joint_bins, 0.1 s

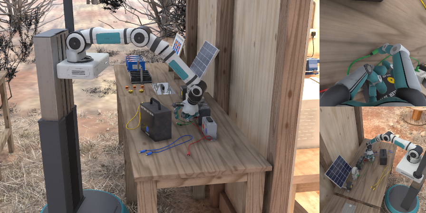R joints 3 77 59 20 69 -80, 630 47 44, -37 34 -87, 46 88 15, 46, tips 0 32 90, 33 -11 146, 20 28 146, -16 22 108, 18 6 106. Torso joints 872. Base. Camera 848 -2126 897, -15 93 -33, 99 16 -1

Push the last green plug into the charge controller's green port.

128 132 124 128 128 128 71 128 128 128 128 128 128 128 128 128 128 128 128 128 128 128 128 128 128 128
